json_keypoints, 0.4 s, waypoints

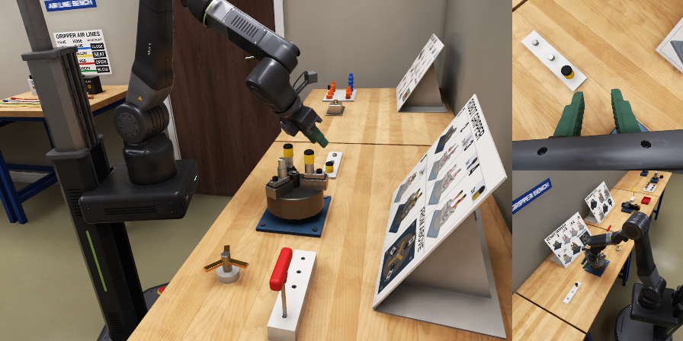R 551 -122 147, 53 33 -78, 53 -85 0, 31. Base. Camera 459 -1055 495, -7 91 -41, 100 4 -8
{"arm": {"points": [487.2, -162.5, 240.8, 537.3, -100.8, 147.3, 564.4, -144.1, 147.2]}, "base": [0.0, 0.0, 0.000]}

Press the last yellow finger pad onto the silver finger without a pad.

{"arm": {"points": [517.8, -71.6, 169.9, 564.1, -7.0, 76.5, 593.9, -48.4, 76.5]}, "base": [0.0, -0.1, 0.000]}
